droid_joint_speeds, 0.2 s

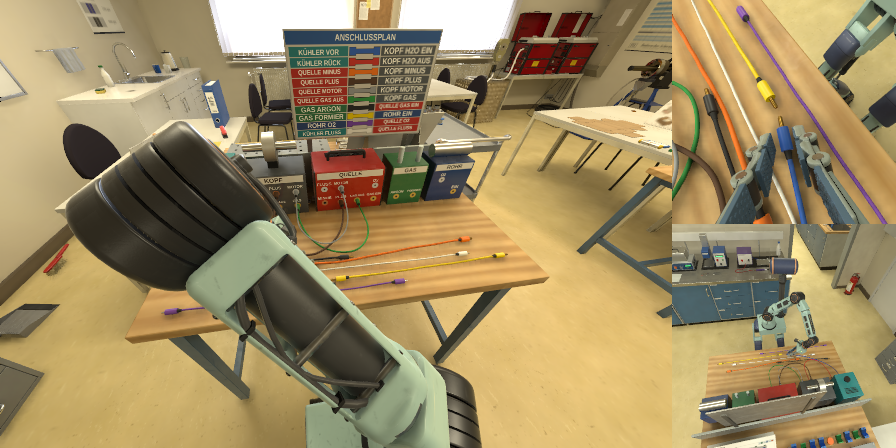R joints -65 38 -40 101 -1 74 133, 390 135 28, -17 -55 -82, -96 28 1, 25. Torso joints 253. Base. Head -9 41. Camera 3 122 547, 74 -11 -66, -15 -99 0

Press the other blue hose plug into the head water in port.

[0.00, 0.02, 0.01, 0.01, 0.01, -0.02, 0.00, 0.82, 0.000, 0.000, 0.000, 0.00, 0.00, 0.00]
